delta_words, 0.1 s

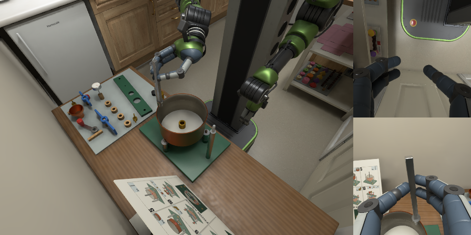R -62 336 398, -72 18 -68, -69 -1 73, 4, tips 0 -10 144, 12 11 146, -12 11 146. L 296 702 518, 0 100 0, 72 0 69, 36, tips 0 27 146, 12 -26 147, -12 -26 147. Base. Camera 1429, -3 80 60, 100 4 0

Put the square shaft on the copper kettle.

R right 55 down 25 near 15 tipaway 0 close 4t500517492i500485493m500485493 L open 1t500501500i500500500m500500500 B500500500
